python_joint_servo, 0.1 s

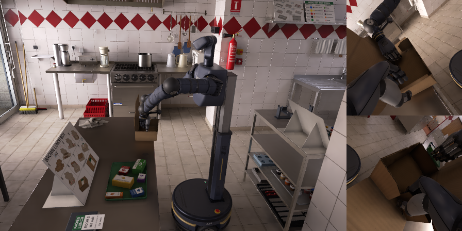R joints 32 36 -44 90 76 -69 -71, 495 -144 900, 16 0 -99, -12 99 -2, 0, tips 20 41 124, 20 54 127, 4 48 122, -11 47 119, -27 48 109. L joints 102 29 -138 94 -21 28 93, 485 86 982, 0 -4 -100, 8 100 -4, 26, tips 15 -27 124, 21 -68 125, 4 -67 125, -13 -68 121, -27 -70 110. Torso joints 829. Base. Camera 538 1677 1740, -14 -91 -38, -99 14 3
right.servo_j([0.553, 0.630, -0.774, 1.569, 1.325, -1.196, -1.237])
right.gripper.move(0.000)
right.move_thumb(0.020, 0.041, 0.124)
right.move_index(0.020, 0.054, 0.127)
right.move_middle(0.004, 0.048, 0.122)
right.move_ring(-0.011, 0.047, 0.119)
right.move_little(-0.027, 0.048, 0.109)
left.servo_j([1.787, 0.514, -2.415, 1.635, -0.362, 0.489, 1.615])
left.gripper.move(0.026)
left.move_thumb(0.015, -0.027, 0.124)
left.move_index(0.021, -0.068, 0.125)
left.move_middle(0.004, -0.067, 0.125)
left.move_ring(-0.013, -0.068, 0.121)
left.move_little(-0.027, -0.070, 0.110)
torso.move(0.829)
base.move(0.000, 0.000, 0.000)

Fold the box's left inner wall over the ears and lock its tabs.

right.servo_j([0.552, 0.623, -0.780, 1.555, 1.323, -1.197, -1.247])
right.move_thumb(0.015, 0.070, 0.109)
right.move_index(0.019, 0.032, 0.117)
right.move_middle(0.005, 0.047, 0.121)
right.move_ring(-0.012, 0.047, 0.120)
right.move_little(-0.028, 0.048, 0.108)
left.servo_j([1.712, 0.601, -2.344, 1.613, -0.377, 0.541, 1.551])
left.move_thumb(0.015, -0.026, 0.124)
left.move_index(0.021, -0.067, 0.125)
left.move_middle(0.005, -0.067, 0.124)
torso.move(0.828)
